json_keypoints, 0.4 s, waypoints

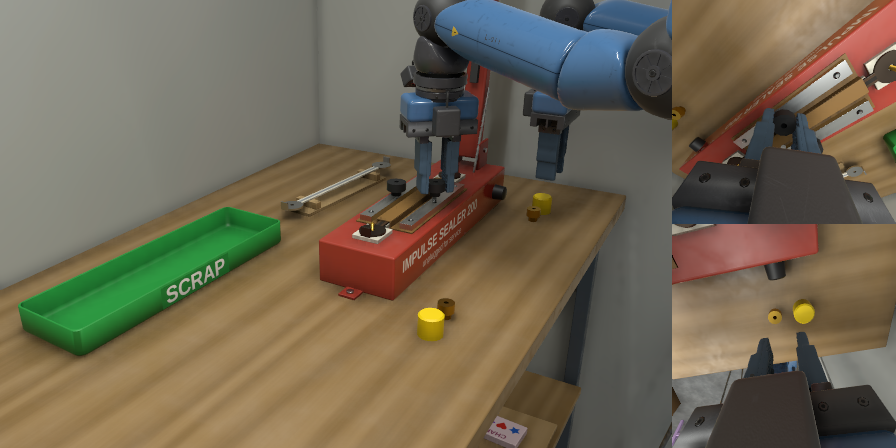R 392 -134 87, 0 0 -100, 2 -100 0, 30. L 499 47 100, 0 0 -100, 75 66 0, 25. Camera 122 881 428, 50 -77 -40, -84 -54 -1
{"right": {"points": [392.5, -133.9, 206.6, 391.9, -109.0, 86.6, 392.9, -159.4, 86.7]}, "left": {"points": [498.9, 47.7, 219.6, 516.2, 62.1, 99.6, 482.4, 32.6, 99.6]}}

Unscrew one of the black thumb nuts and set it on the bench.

{"right": {"points": [396.9, -129.0, 210.6, 397.5, -100.6, 90.6, 396.1, -158.0, 90.7]}, "left": {"points": [481.6, 65.9, 234.6, 490.4, 71.1, 114.6, 473.6, 60.1, 114.6]}}
